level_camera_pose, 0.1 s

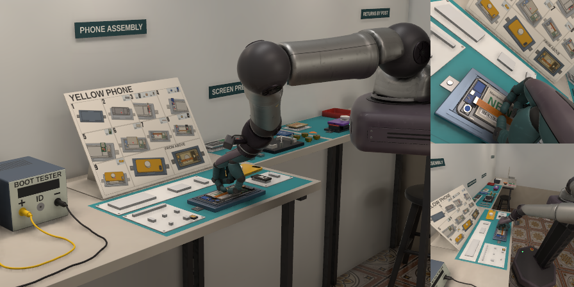R 30 512 1530, 1 100 0, -72 0 70, 0, tips 17 35 106, 19 55 108, 6 44 67, -10 41 59, -22 41 54. Camera 525, 0 24 97, 100 0 0
R507628632501600500428500570000t500500500i500500500m500500500r500500500l500500500

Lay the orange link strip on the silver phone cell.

Rt500498500i500501500
